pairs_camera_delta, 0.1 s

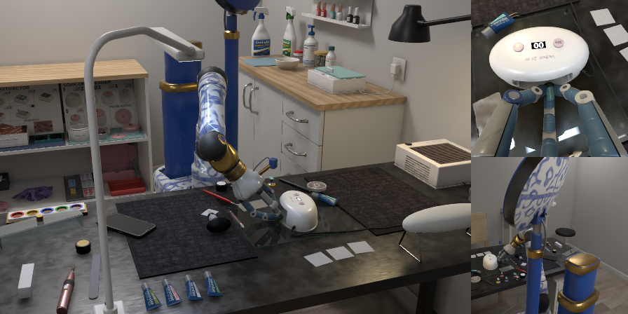R 103 152 1426, 64 71 28, -36 61 -71, 5, tips 0 -12 147, 10 7 147, -6 3 145. Base. Camera 1418, 0 -94 -35

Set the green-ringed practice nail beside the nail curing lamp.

position x=+0 y=+0 z=+0 grip=+7 thumb thumb_x=+0 thumb_y=-4 thumb_z=+0 index index_x=+3 index_y=+2 index_z=-1 middle middle_x=-6 middle_y=+4 middle_z=+1 | base forward=+0 left=+0 turn_left=+0.0
